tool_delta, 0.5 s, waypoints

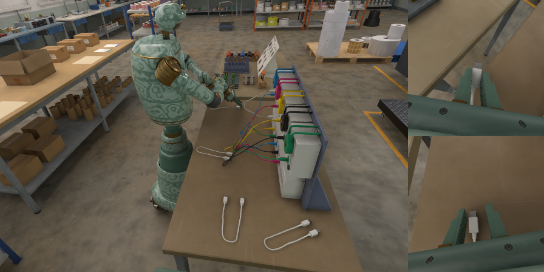R 214 775 1447, 68 73 -2, 0 -3 -100, 32. L 97 774 1609, 63 74 23, 33 1 -94, 15. Base. Camera 1674, -3 58 81, 100 5 0

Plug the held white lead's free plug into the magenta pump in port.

R499501502500499500500 L500500500500500500485 B500500500
